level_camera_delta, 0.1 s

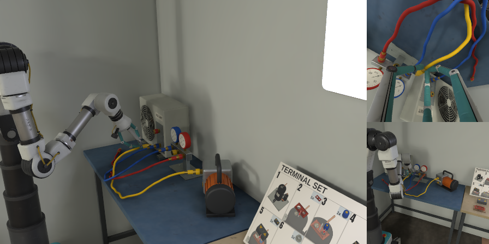R -233 667 1691, 35 85 39, -65 -8 76, 4, tips 0 -17 198, 2 2 199, -5 1 200. Base. Camera 815, -1 31 95, 100 4 0

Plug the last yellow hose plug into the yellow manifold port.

R554521466498519501551t500531487i461476473m543477472 B500500500
